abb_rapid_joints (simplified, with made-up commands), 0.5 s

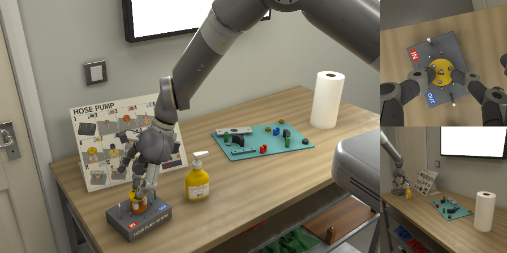R joints -66 50 -27 100 63 40 -16, 470 501 943, 5 39 -92, 99 -12 0, 23, tips 0 -25 176, 30 94 176, 0 21 178, -30 95 177. Torso joints 875. Base. Camera -308 716 1535, 80 -38 -46, -44 -90 -1
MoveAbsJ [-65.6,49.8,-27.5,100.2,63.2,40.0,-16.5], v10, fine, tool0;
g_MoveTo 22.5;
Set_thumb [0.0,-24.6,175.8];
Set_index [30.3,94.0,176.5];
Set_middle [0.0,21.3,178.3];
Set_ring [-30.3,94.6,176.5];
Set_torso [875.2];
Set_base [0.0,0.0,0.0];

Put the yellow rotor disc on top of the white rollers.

MoveAbsJ [-64.8,51.0,-26.4,99.8,64.8,38.9,-17.6], v30, fine, tool0;
g_MoveTo 7.8;
Set_thumb [0.0,-18.1,173.8];
Set_index [30.3,94.4,176.5];
Set_middle [0.0,12.2,175.3];
Set_ring [-30.3,93.7,176.5];
